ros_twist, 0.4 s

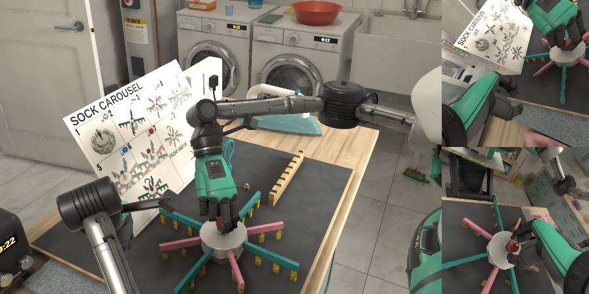R 483 -5 92, 1 1 -100, -71 71 0, 30, tips 15 24 124, 24 70 125, 7 68 126, -10 40 66, -21 39 59. L 579 189 132, 0 0 -100, -61 79 0, 24, tips 15 -27 124, 23 -67 125, 6 -66 126, -10 -40 66, -22 -39 60. Base. Camera 201 556 648, 39 -76 -52, -89 -46 0

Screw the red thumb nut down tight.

right_twist: {linear: {x: 0.000, y: 0.001, z: 0.000}, angular: {x: 0.01, y: 0.00, z: -0.31}}
right_gripper: {position: 0.026}
right_thumb: {thumb_x: 0.000, thumb_y: 0.006, thumb_z: 0.000}
right_index: {index_x: -0.002, index_y: -0.006, index_z: 0.000}
right_middle: {middle_x: -0.001, middle_y: -0.004, middle_z: -0.002}
right_ring: {ring_x: 0.000, ring_y: 0.000, ring_z: -0.002}
right_little: {little_x: 0.000, little_y: 0.000, little_z: 0.000}
left_twist: {linear: {x: 0.000, y: 0.000, z: 0.000}, angular: {x: 0.00, y: 0.00, z: 0.00}}
left_gripper: {position: 0.024}
left_thumb: {thumb_x: 0.000, thumb_y: 0.000, thumb_z: 0.000}
left_index: {index_x: 0.000, index_y: 0.000, index_z: 0.000}
left_middle: {middle_x: 0.000, middle_y: 0.000, middle_z: 0.000}
left_ring: {ring_x: 0.000, ring_y: 0.000, ring_z: 0.000}
left_little: {little_x: 0.000, little_y: 0.000, little_z: 0.000}
cmd_vel: {linear: {x: 0.000, y: 0.000}, angular: {z: 0.000}}
